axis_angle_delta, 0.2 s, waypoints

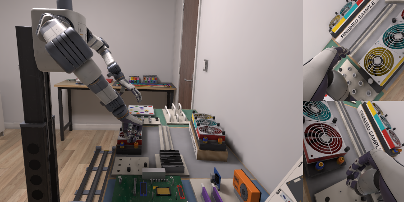R 380 -201 899, 1 0 -100, 77 64 0, 6, tips 15 35 124, 25 55 126, 6 57 125, -10 41 57, -22 41 52. L 339 250 972, 0 0 -100, -94 34 0, 96, tips 15 28 114, 21 -121 115, 4 -122 116, -13 -122 112, -28 -117 92. Base. Camera 419 -1158 1299, 5 97 -22, 100 -4 3

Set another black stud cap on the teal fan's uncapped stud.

right position: 0.1 5.3 0.3; rotation: 0.90 0.39 0.20 0.1; gripper: 0.0; thumb: 0.1 1.0 -0.3; index: -0.2 -0.6 -0.2; middle: 0.0 -0.4 -0.2; ring: 0.0 0.0 0.0; little: 0.0 0.0 0.0
left position: 0.0 0.0 0.0; thumb: 0.0 0.0 0.0; middle: 0.0 0.0 0.0; ring: 0.0 0.1 0.0; little: 0.0 -0.2 -0.1
base: 0.0 0.0 0.0
